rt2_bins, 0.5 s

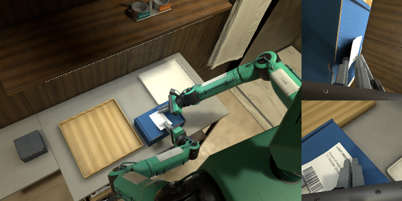R 585 -10 101, 25 67 -70, 93 -36 0, 4. L 489 4 108, 90 13 -41, 40 7 91, 13. Base. Camera 54 399 1286, 44 -28 -85, -41 -91 9

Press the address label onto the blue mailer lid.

0 128 127 126 128 128 128 239 116 126 130 128 128 128 225 128 128 128
